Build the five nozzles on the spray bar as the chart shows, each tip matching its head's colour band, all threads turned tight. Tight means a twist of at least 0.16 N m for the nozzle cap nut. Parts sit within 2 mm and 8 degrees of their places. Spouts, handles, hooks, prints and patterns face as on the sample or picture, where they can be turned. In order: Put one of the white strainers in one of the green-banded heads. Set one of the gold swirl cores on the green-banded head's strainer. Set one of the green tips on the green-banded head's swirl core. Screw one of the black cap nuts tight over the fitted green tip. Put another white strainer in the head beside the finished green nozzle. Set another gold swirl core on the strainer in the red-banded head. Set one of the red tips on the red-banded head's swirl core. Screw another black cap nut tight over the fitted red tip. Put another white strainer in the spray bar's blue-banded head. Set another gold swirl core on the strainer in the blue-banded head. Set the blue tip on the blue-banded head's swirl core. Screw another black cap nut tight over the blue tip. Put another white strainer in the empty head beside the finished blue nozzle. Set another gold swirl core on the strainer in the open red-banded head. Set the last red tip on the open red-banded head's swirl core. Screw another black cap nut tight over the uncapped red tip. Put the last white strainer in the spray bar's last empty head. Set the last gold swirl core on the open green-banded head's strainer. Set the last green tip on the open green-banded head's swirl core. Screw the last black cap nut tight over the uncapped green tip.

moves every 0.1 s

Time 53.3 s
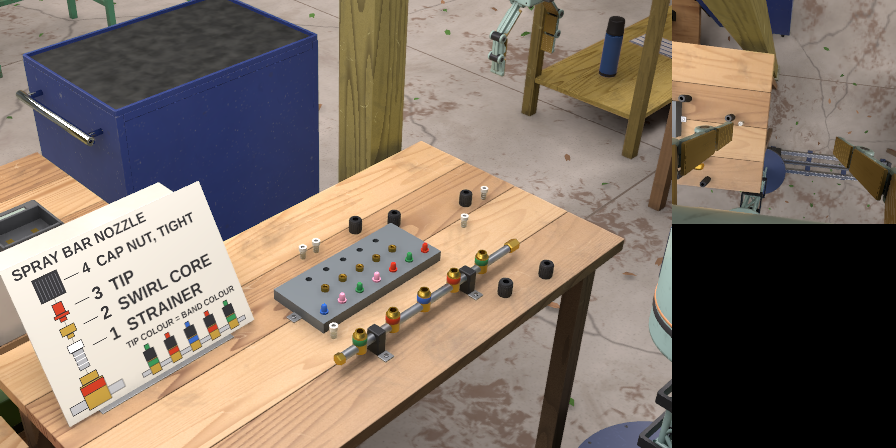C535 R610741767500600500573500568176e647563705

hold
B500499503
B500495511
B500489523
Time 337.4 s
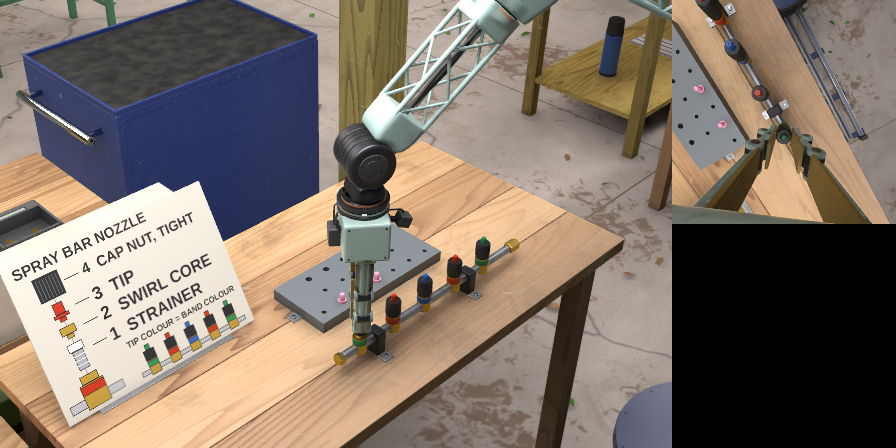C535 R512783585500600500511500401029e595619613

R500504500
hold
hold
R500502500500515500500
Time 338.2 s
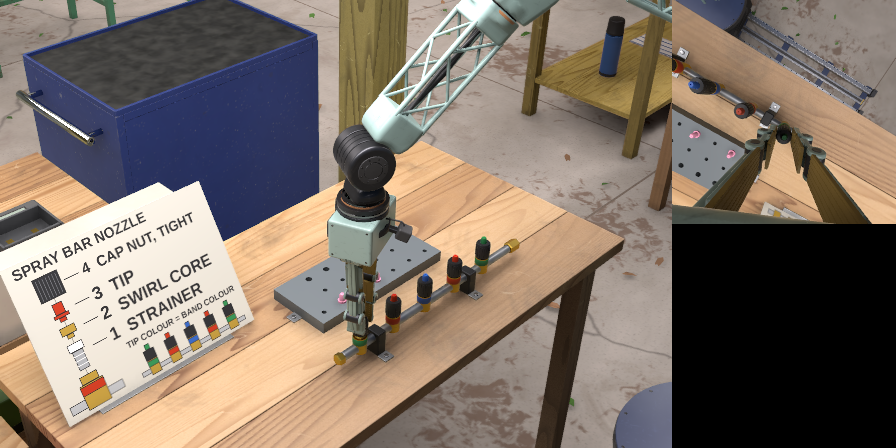C535 R512784585500600500454500411029e595620613

R500502500500541500500
R500502500500541500500
R500502500500541500500
R500502500500542500500
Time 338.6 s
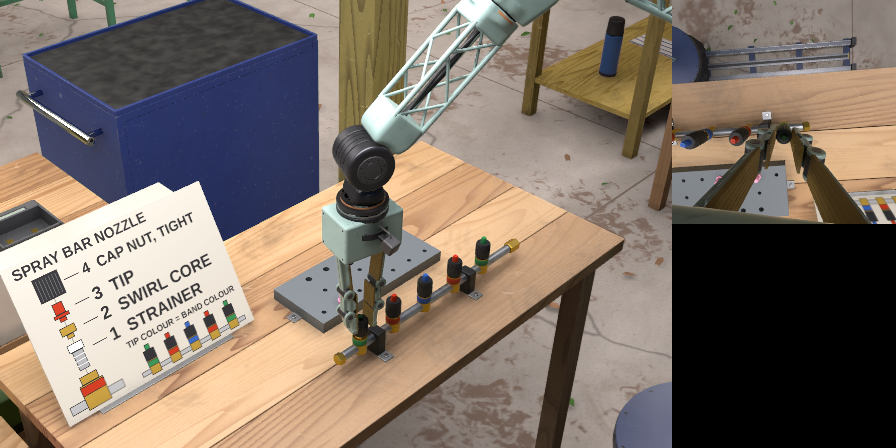C535 R512784585500600500411500454029e595620613

R500502500500542500500
R500502500500541500500
R500502500500541501500
R500502500500541501500
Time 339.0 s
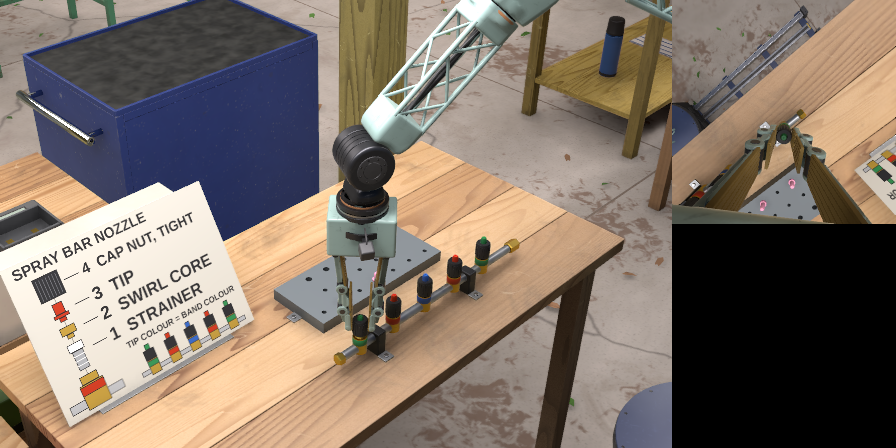C535 R512784585500600500401500513029e595620613

R500502500500541500500
R500502500500541500500
R500502500500541500500
R500502500500542500500
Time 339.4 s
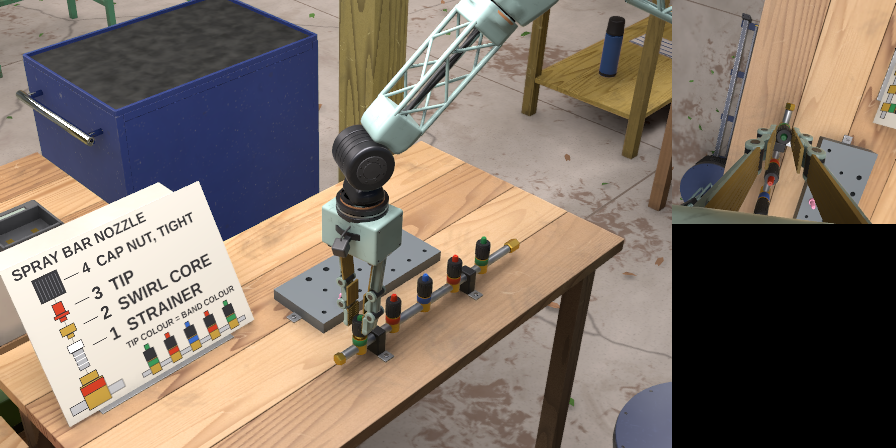C535 R512784585500600500426500567029e595620613

R500501500500542500500
R500501500500541501500
R500501500500541500500
R500501500500541500500
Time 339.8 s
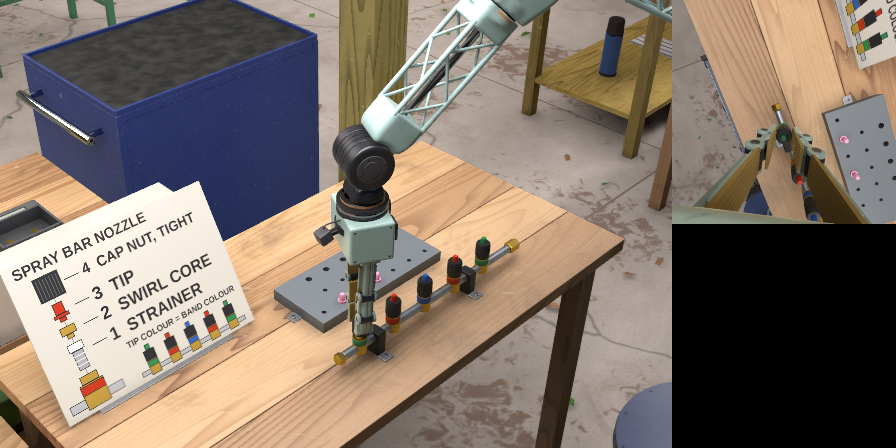C535 R512784585500600500479500598029e595620613

R500501500500541500500
R500501500500541500500
R500501500500541500500
R500501500500541500500
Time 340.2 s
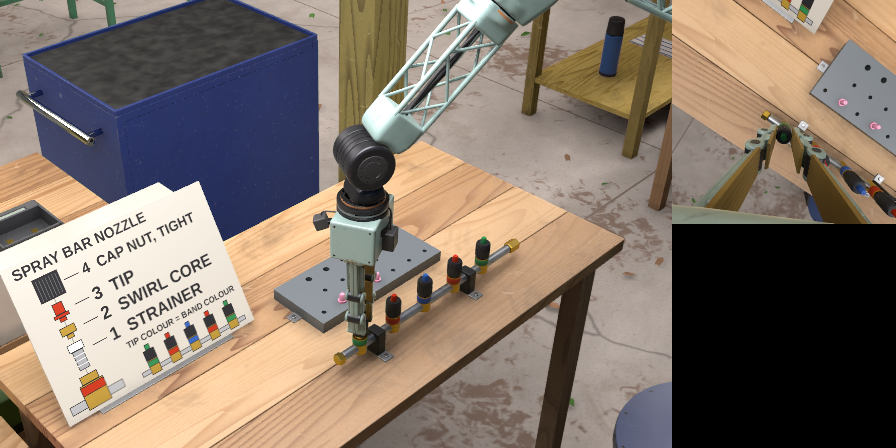C535 R512784585500600500539500592029e595620613

R500501500500541500500
R500501500500540500500
R500501500500540500500
R500501500500541500500
